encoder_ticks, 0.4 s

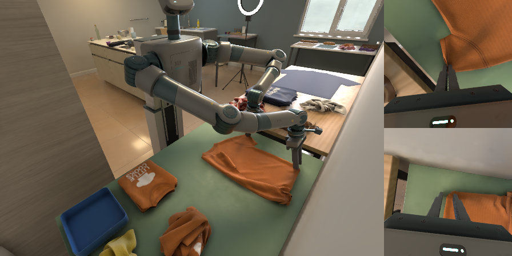R joints 67 -15 -82 47 49 -77 64, 712 182 24, 30 0 -96, 1 -100 0, 32. L joints 78 53 -114 132 61 -71 58, 398 254 17, 0 0 -100, -47 -88 0, 4. Torso joints 718. Base. Camera 782 -616 699, -59 57 -57, 72 70 -4
2809,1880,1118,2583,2600,1175,2771,32,2936,2650,751,3552,2740,1239,2705,4,718,0,0,2048

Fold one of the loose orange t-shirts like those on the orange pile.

2804,1876,1117,2569,2597,1185,2764,32,2936,2650,751,3552,2740,1239,2705,6,718,0,0,2048
